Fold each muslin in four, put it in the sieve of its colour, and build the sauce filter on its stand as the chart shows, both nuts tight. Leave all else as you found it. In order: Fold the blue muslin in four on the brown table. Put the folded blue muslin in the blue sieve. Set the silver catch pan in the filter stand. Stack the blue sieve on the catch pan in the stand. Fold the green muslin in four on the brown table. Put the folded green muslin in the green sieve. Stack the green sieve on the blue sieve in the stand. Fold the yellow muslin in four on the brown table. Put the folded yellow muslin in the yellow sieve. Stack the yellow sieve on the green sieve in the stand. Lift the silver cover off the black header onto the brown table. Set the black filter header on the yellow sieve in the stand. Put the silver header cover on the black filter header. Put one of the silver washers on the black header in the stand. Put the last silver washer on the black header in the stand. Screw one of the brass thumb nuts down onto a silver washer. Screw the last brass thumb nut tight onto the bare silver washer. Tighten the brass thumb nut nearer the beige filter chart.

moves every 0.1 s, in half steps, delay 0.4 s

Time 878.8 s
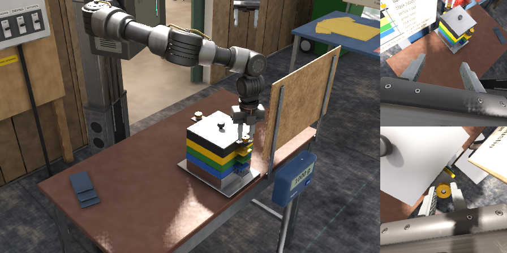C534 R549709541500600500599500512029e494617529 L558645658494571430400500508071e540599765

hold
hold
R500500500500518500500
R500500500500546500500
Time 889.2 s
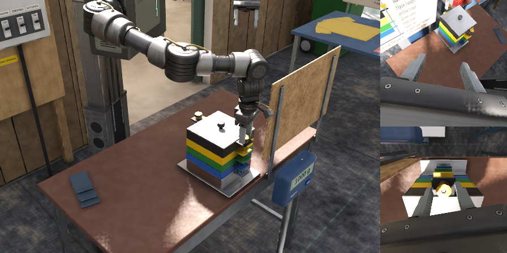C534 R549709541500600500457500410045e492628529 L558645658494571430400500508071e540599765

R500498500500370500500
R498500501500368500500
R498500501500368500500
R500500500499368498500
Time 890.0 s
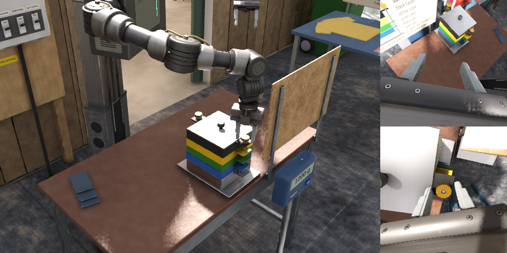C534 R549709541500600501597500477045e493621528 L558645658494571430400500508071e540599765

R500500500500442500500
hold
hold
hold
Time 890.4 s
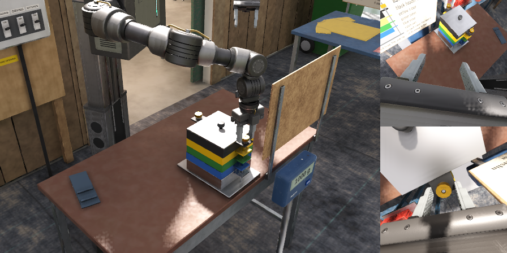C534 R549709541500600501578499562045e494617529 L558645658494571430400500508071e540599765

hold
hold
R498500501500500500495
hold
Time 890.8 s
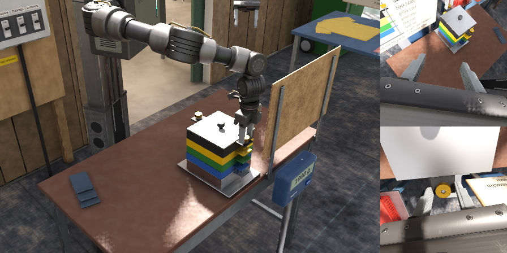C534 R549709541499600501560499580045e494615530 L558645658494571430400500508071e540599765

hold
R500500500500500500495
hold
R500500500500500500495
hold
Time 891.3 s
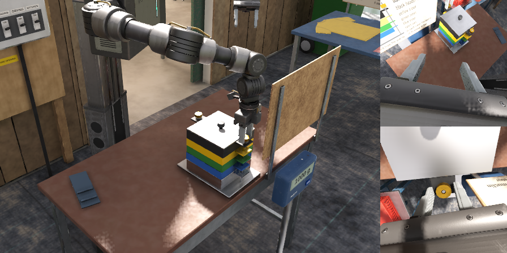C534 R549709541499600501560499580040e494615530 L558645658494571430400500508071e540599765

R500498500500500500495
hold
R500498500500500500495
hold
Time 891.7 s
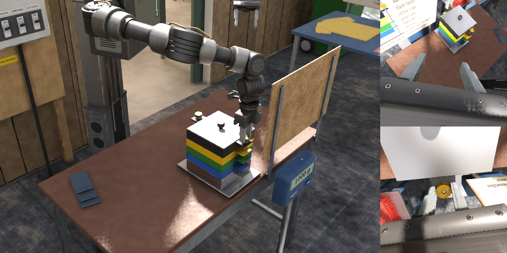C534 R549709541499600501560499580030e494615530 L558645658494571430400500508071e540599765

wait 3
R500498500500518500500
R500498500500550500500
R500498500500576500500
R500498500500586500500
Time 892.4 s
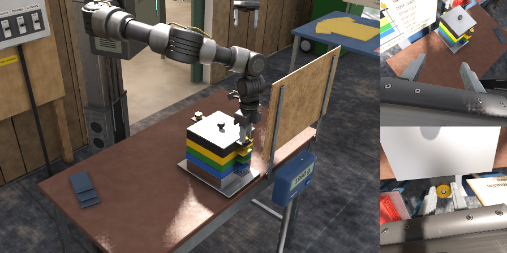C534 R549709541499600501560499580029e494615530 L558645658494571430400500508071e540599765

R500498500500588500500
R500498500500588500500
R500498500500588500500
R500498500500588500500
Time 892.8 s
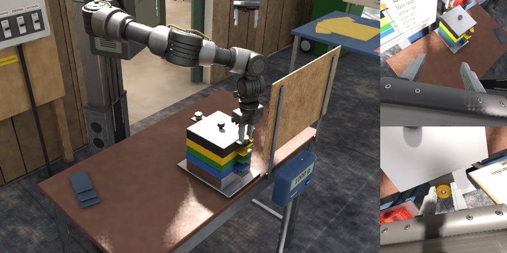C534 R549709541500600501584499554029e494617529 L558645658494571430400500508071e540599765

R500498500500588500500
R500498500500588500500
R500498500500588500500
R500498500500588500500
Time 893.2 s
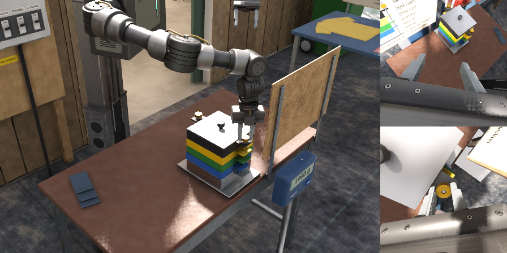C534 R549709541501600501600500497029e493621528 L558645658494571430400500508071e540599765

R500498500500588500500
R498500501500588500500
R498500501501588502500
R498500501501588502500
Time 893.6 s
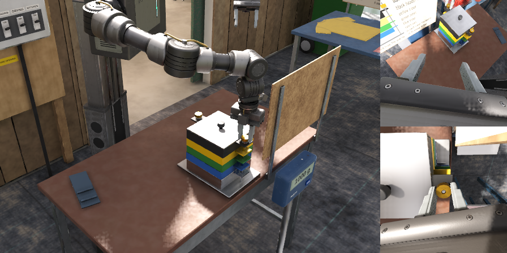C534 R549709541501600501581500441029e492625528 L558645658494571430400500508071e540599765

R498500501500588500500
R498500501500588500500
R498500501500588500500
R498498501500588500500
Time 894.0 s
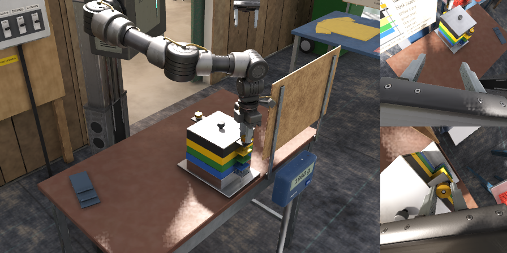C534 R549709541501600500533500406029e492628528 L558645658494571430400500508071e540599765

R498498501500588500500
R498498501500570500500
R498498501500538500500
hold
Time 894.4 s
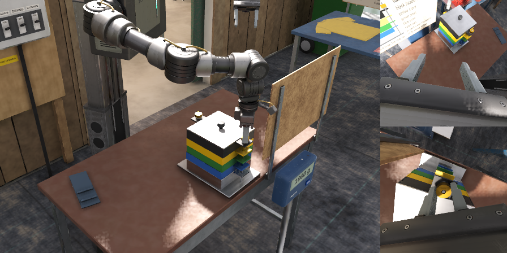C534 R549709541501600499475500403029e492629529 L558645658494571430400500508071e540599765

hold
hold
R498498501500500500516
hold
